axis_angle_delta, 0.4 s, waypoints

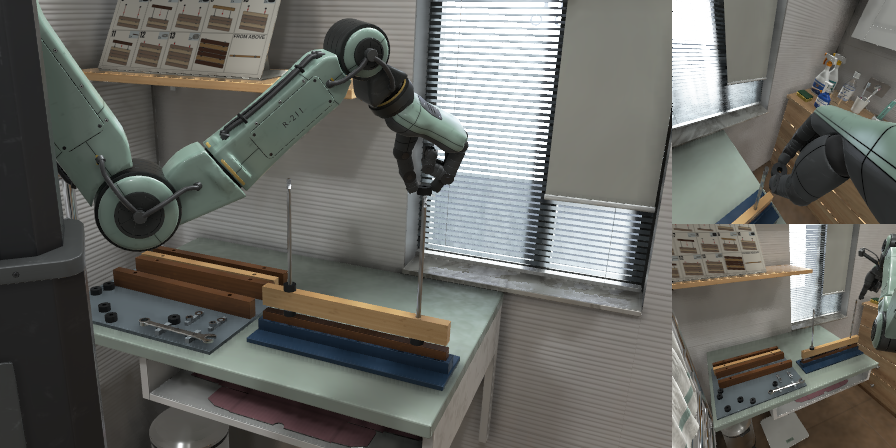R 136 -625 1083, 34 -10 -93, -26 -97 1, 8, tips 20 38 149, 21 75 150, 8 54 77, -13 51 68. Base. Camera -745 -152 1342, 89 -33 -31, -34 -94 1

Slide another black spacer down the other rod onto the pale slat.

position: 1.9 -1.1 -0.6; gripper: 0.0; thumb: 0.1 0.5 -0.1; index: 0.1 -0.4 -0.1; middle: 0.0 0.0 0.3; ring: 0.0 -0.1 0.2
base: 0.0 0.0 0.0
